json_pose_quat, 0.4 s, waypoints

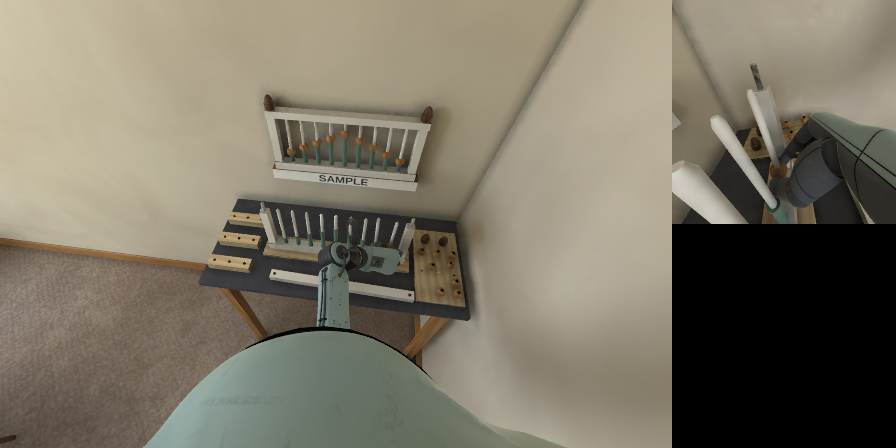R 573 -270 888, 61 -40 -68, -55 -84 0, 12, tips 21 34 148, 20 78 151, 8 53 82, -13 50 72. Base. Head -9 53. Camera 103 -12 1687, 60 -10 -79, -16 -99 0
{"arm": {"position": [0.573, -0.270, 0.888], "rotation": [0.113, 0.878, -0.263, 0.383], "gripper": 0.012, "thumb": [0.021, 0.034, 0.148], "index": [0.020, 0.078, 0.151], "middle": [0.008, 0.053, 0.082], "ring": [-0.013, 0.050, 0.072]}, "base": [0.000, 0.000, 0.000], "head": [-0.160, 0.918]}

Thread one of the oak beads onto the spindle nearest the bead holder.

{"arm": {"position": [0.572, -0.269, 0.887], "rotation": [0.114, 0.878, -0.262, 0.383], "gripper": 0.016, "thumb": [0.021, 0.031, 0.148], "index": [0.020, 0.079, 0.151]}, "head": [-0.159, 0.918]}
